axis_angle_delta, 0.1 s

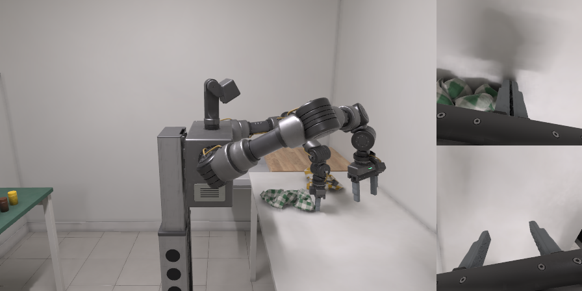R 596 -239 1132, 14 2 -99, -90 -42 -14, 69. L 569 219 858, 0 0 -100, -8 -100 0, 2. Base. Camera 104 -1325 1609, -2 96 -26, 100 2 -1

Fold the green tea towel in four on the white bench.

right position: 0.0 0.0 0.0
left position: -0.3 0.2 3.8; rotation: 0.07 -1.00 0.00 2.2; gripper: 0.6
base: 0.0 0.0 0.0
